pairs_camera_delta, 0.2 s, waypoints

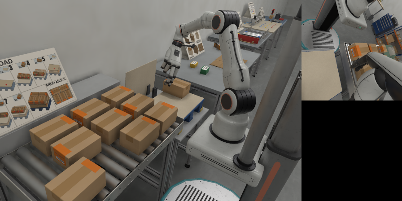R 110 -161 1447, -39 68 62, -1 67 -75, 134, tips 22 -11 176, 34 144 178, 9 144 178, -14 58 93, -30 56 83. Base. Camera 816, 9 -86 -51

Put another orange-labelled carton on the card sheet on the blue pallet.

position x=-16 y=+17 z=-50 rotation rx=+1.3 ry=-7.2 rz=-6.3 grip=+1 thumb thumb_x=+0 thumb_y=+0 thumb_z=+0 index index_x=+0 index_y=+0 index_z=+0 middle middle_x=+0 middle_y=+0 middle_z=+0 ring ring_x=+0 ring_y=-1 ring_z=+1 little little_x=+0 little_y=-1 little_z=+1
